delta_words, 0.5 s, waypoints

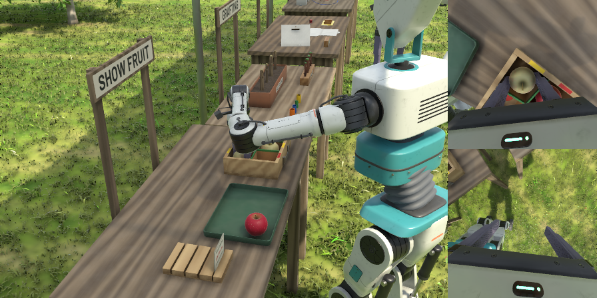R 624 599 1928, 0 100 0, 82 0 57, 128. L 29 881 1671, 0 100 0, -48 0 88, 67. Base. Camera 926, -2 45 89, 100 4 0

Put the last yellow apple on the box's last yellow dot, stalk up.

R right 0 L down 2 open 15
